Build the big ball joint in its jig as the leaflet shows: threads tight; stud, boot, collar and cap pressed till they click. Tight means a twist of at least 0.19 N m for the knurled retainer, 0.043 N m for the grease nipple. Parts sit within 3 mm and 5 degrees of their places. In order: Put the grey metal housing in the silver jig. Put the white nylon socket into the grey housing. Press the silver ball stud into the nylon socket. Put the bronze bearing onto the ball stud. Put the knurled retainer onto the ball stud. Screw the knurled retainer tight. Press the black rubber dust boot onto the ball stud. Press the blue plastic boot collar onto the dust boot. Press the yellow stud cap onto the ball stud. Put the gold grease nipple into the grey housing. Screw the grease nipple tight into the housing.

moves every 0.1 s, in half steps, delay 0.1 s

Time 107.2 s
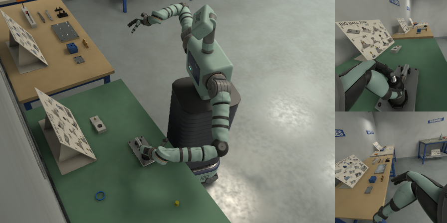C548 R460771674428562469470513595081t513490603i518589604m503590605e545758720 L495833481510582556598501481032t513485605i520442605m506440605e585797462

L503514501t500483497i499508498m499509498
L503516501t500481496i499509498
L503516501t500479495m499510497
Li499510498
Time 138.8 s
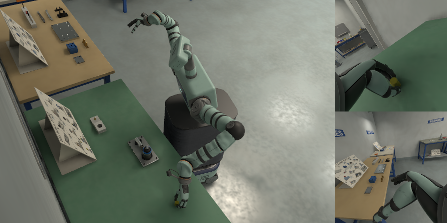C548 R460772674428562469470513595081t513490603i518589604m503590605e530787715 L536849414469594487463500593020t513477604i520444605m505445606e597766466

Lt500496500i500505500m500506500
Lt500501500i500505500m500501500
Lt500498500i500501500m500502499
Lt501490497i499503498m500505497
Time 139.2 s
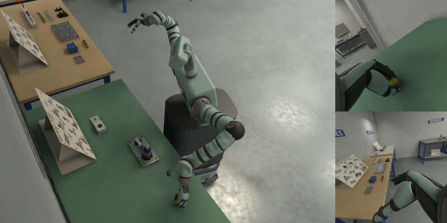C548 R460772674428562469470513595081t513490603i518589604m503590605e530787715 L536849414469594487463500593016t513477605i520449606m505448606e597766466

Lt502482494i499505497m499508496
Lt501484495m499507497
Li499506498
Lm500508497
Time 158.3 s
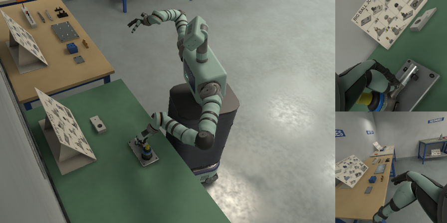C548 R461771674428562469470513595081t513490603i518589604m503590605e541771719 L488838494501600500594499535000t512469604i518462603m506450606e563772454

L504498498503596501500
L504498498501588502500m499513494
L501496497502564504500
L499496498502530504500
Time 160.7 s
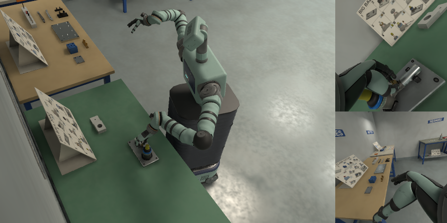C548 R460772674428562469470513595081t513490603i518589604m503590605e541771719 L488839493500600500583500556012t513472603i520447605m505448604e559773455

Lt501490497i499505499m500504498
Lt501489496i499504499m500504498
L499498498500508500500t501488495i500504499m500504498
L499498498502544499500t501486495i500505498m500506498
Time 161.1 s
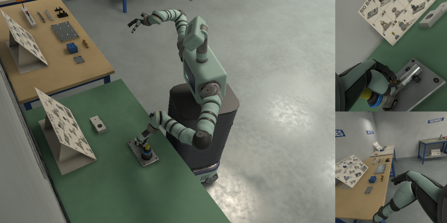C548 R460772674428562469470513595081t513490603i518589604m503590605e541771719 L488839493500600500582501557006t514469603i519451604m505450603e558773455

L501498497501580497500
L504498498500596500500
L502498499500598500500t500486495i499504499m499506498
L502498499500592500500i499505499
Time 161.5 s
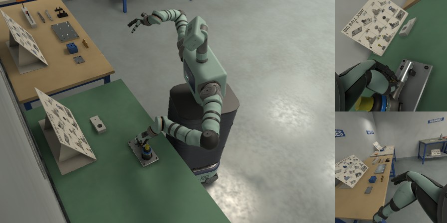C548 R461771674428562469470513595081t513490603i518589604m503590605e541771719 L489839493501600500599499510004t514468603i520452604m505451604e568770453

L502498499503584501500
L499496498504558503500i499506498m500507497
L497496499502526504500t499488496m500507498
Lt499494498i499502499m500503499
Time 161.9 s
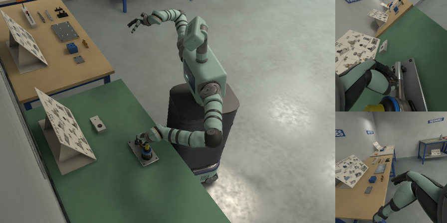C548 R460772674428562469470513595081t513490603i518589604m503590605e541771719 L489839493501600500588499453004t515468603i520452604m504451604e570767453

L500498500500500500500t500499499i500499500m500499500
L500498500t500500499i500498500m500498500
Lt500501499i500498500m500497500
Lt499501500i500497500m500497500
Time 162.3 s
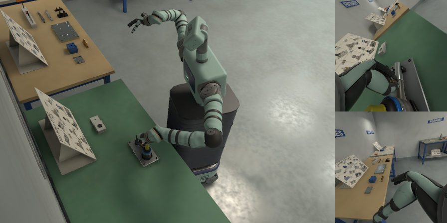C548 R460772674428562469470513595081t513490603i518589604m503590605e541771719 L488839493500600500587499451007t515470603i520450604m504451604e570767453

Lt499502500i500497500m500497500
L503496501501498502500
L503498501500476500500
L503500501499444498500
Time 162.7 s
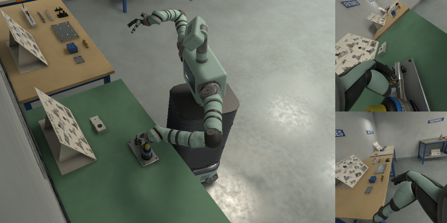C548 R460772674428562469470513595081t513490603i518589604m503590605e541771719 L488839493500600500587500451012t515473603i520447604m504447604e570767453

L503498501500426500500t499502501i500499501m500499501
L500496500501420502500t499503501i500498501m501498501
L500496500499418503500t499504501i500498501m501498501e470516502
L500496500498416501500t499501500i500499500m501499500
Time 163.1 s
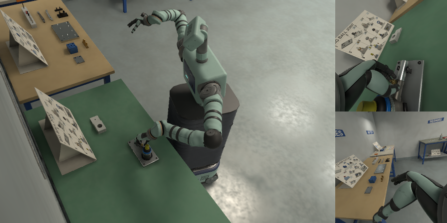C548 R460772674428562469470513595081t513490603i518589604m503590605e541771719 L488839493501600501600499500015t514474604i520446605m505446605e569768453

L500496500498416501500t499498500i500501500m500501500
L500496500498418501500t500492498i500504499m500504499
L503496501497440499500t500497500i500501500m500501500
L503496501497474499500t501492498i500504499m500504499
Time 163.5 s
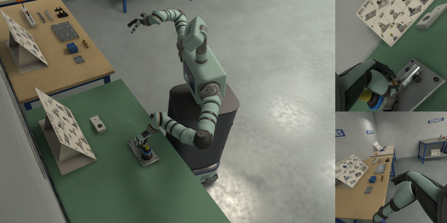C548 R460772674428562469470513595081t513490603i518589604m503590605e541771719 L488839493500600501581500559014t513474604i520446605m505446605e558773455

Lt500503501i500499501m500499501
hold
Li500503501m500503501
Li500505500m500505500
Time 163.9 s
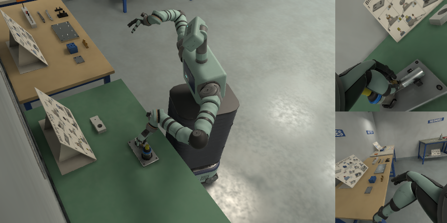C548 R460772674428562469470513595081t513490603i518589604m503590605e541771719 L488838493500600500573500568014t513474604i520447605m505447605e555774456

Li500506500m500505500
Li500506500m500506500
Li500506500m500503500
Lt500497499i500502499m500501499
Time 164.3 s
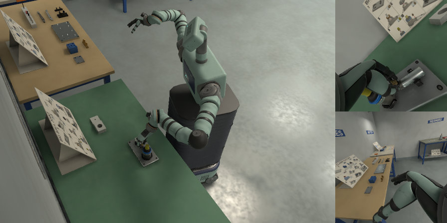C548 R460772674428562469470513595081t513490603i518589604m503590605e541771719 L488839493500600500573500568010t513475605i520453606m505452606e555774456

Lt501491497i499504497m500503497
Lt501484495i498506496m499506496
Lt501485495i498507496m499507496
Lt501489497i499506498m500506498
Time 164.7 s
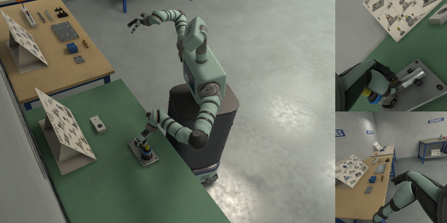C548 R460772674428562469470513595081t513490603i518589604m503590605e541771719 L488839493500600500573500568005t513472604i520455605m505453605e555774456

L502496499500520500500
L502496499500554500500t500490497
L504498500500576500500t500489497i498505498m499506497
L504498500500582500500t500487496i498506498e557474488
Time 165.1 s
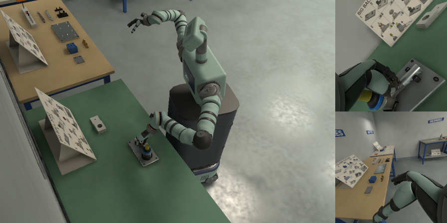C548 R460772674428562469470513595081t513490603i518589604m503590605e541771719 L488839493500600500589500546005t513472604i521455605m506454605e559773455

L504498498502584499500t501485495i498507497m499508496
L504498498502584499500t501484494i498508496
L504498500503582501500
L504498498503580501500
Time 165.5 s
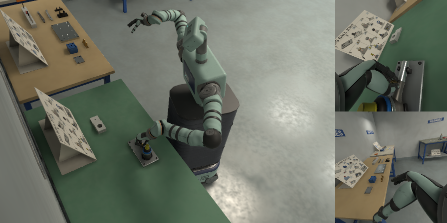C548 R460772674428562469470513595081t513490603i518589604m503590605e541771719 L488839493501600499599499484004t513471604i520455605m505453605e569768453

L502498499501562502500i498508497m499509496
L502496499501530502500
L502496499t500492498i499504499m500504498
Lt499500500i500500499m501500500
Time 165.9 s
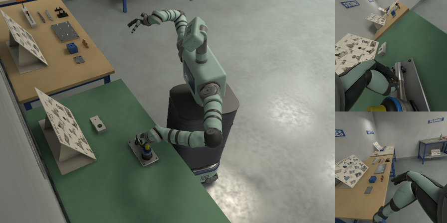C548 R460772674428562469470513595081t513490603i518589604m503590605e541771719 L488839493500600500587500450004t514471604i520455605m504454605e569766454

L500498500500498500500t500501500i500499500m501499500
Lt500501500i500498500m500498500
Lt500501500i500498500m500498500
Lt500502500i500497500m500497500
Lt499506500i500492500m500493500
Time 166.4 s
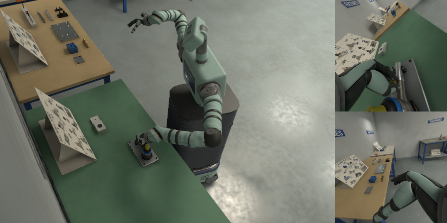C548 R460772674428562469470513595081t513490603i518589604m503590605e541771719 L488839493500600500587500451009t514474604i521453605m505451605e569766454

Lt499507500
Lt499504500m500495500
Lt500499500
L504498500500482500500t500498500i499499500
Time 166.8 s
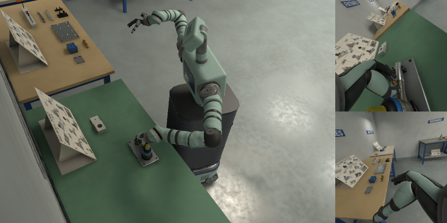C548 R460772674428562469470513595081t513490603i518589604m503590605e541771719 L488839493500600500587500451022t513480604i521445605m505445605e569766454

L504498500499450498500
L504498500499428498500
L503496501500412500500
L501496502499402503500
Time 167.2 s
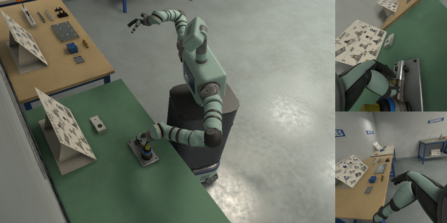C548 R460772674428562469470513595081t513490603i518589604m503590605e541771719 L489839493502600500598498482021t513478604i520444605m505444605e570766453

L498496501497396504500
L500496500498396501500t500498500i500501500m500502500e422522519
L502496499498396501500t500497500
L503496501497402499500t500492498i500503499m500504498
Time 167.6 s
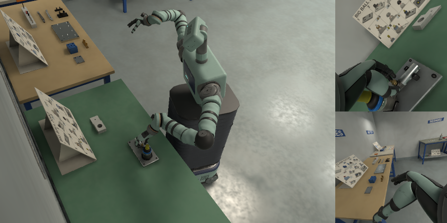C548 R460772674428562469470513595081t513490603i518589604m503590605e541771719 L488839493500600501583499555020t513477604i520444605m505444605e559772455

L504498503497438499500t500499500i500499500m500501500
L501496502497478499500t500494498i500503499m500503499
L502498499t500502501i500499501m500499501
Lt500499500m500501500
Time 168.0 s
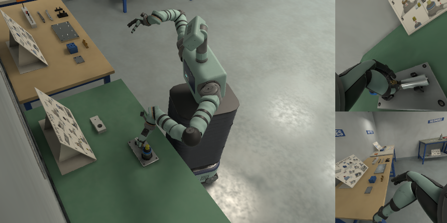C548 R460772674428562469470513595081t513490603i518589604m503590605e541771719 L488838493499600500548500587014t513473604i520446605m505447605e547773459

Lt500494499i500502500m500502499
Lt501486496i499507498m500507498
Lt502484494i499509497m499508497
L502496499t502485495m499507498
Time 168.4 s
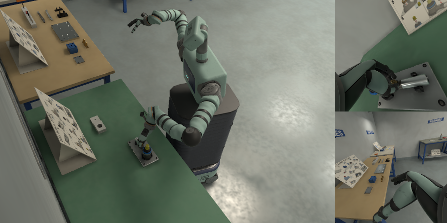C548 R460772674428562469470513595081t513490603i518589604m503590605e541771719 L488839493500600500549500587008t513470603i519448605m505450604e547773459

Lt502485494
L501496497500504500500i499506498m500505498
L501498497500538500500i499507498
L501498497500578500500
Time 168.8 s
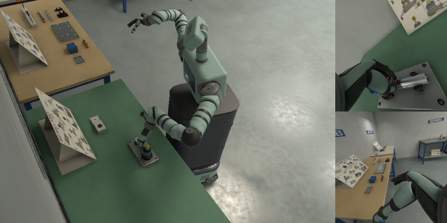C548 R460772674428562469470513595081t513490603i518589604m503590605e541771719 L488839493500600500550500587004t513468603i519450604m504453604e547773459

L502498499500600500500
L502496499501606502500t500486494e582472480
L502498499501604502500
L500498500502604499500
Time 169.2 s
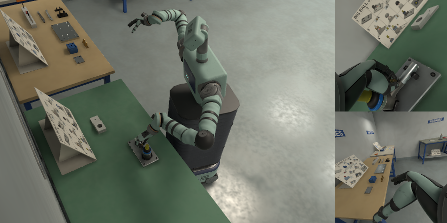C548 R461771674428562469470513595081t513490603i518589604m503590605e541771719 L489839493501600500593499536003t514468603i520451604m505453603e563771454

L501496502502596499500
L500496500502586504500
L500496500502568504500
L498494501502536504500
